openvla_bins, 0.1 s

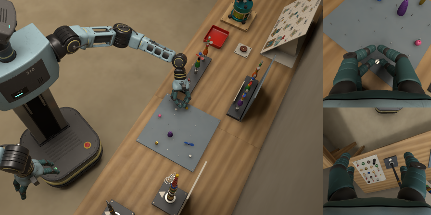R -423 248 1100, -5 46 88, 75 -57 34, 112, tips 19 -66 131, 19 66 131, -19 66 131, -19 -66 131. L 98 -17 1623, 5 94 35, -99 9 -10, 2, tips 19 8 131, 19 -10 131, -19 -12 132, -19 14 131. Base. Camera 2239, 5 -46 -88

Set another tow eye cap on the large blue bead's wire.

128 128 128 128 128 128 255 128 128 128 128 128 128 128 128 128 128 128 128 128 128 128 128 128 128 0 128 128 128 128 129 128 128 128 128 128 128 128 128 128 128
